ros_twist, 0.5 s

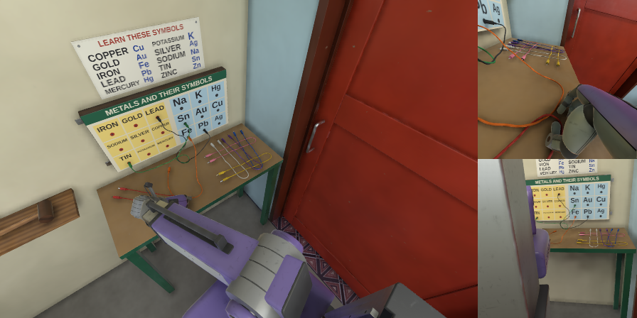R 561 -41 -3, 39 -19 -90, -50 -87 -3, 3, tips 17 31 104, 19 64 104, 6 35 83, -9 31 77, -18 31 68. Base. Camera 13 117 855, 48 -46 -74, -69 -72 0

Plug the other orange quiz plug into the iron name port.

twist: {linear: {x: 0.019, y: -0.001, z: 0.043}, angular: {x: 0.00, y: 0.00, z: 0.00}}
gripper: {position: 0.009}
thumb: {thumb_x: -0.001, thumb_y: 0.000, thumb_z: -0.003}
index: {index_x: -0.002, index_y: 0.008, index_z: 0.002}
middle: {middle_x: 0.000, middle_y: -0.001, middle_z: 0.001}
ring: {ring_x: 0.000, ring_y: 0.000, ring_z: 0.000}
little: {little_x: 0.000, little_y: 0.002, little_z: 0.003}
cmd_vel: {linear: {x: 0.000, y: 0.000}, angular: {z: 0.000}}
